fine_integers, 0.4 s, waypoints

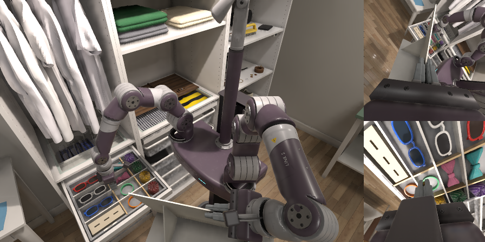R 446 -224 99, -2 0 -100, -26 -97 1, 5. L 329 286 460, 23 -72 -65, -70 -59 41, 7. Base. Camera 537 453 959, -47 -62 -63, -78 63 -4
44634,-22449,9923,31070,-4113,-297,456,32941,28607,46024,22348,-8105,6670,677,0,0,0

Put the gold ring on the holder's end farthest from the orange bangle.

57025,-15385,8540,31467,-423,-80,0,32924,28662,46083,22325,-8100,6667,0,11,6,-1
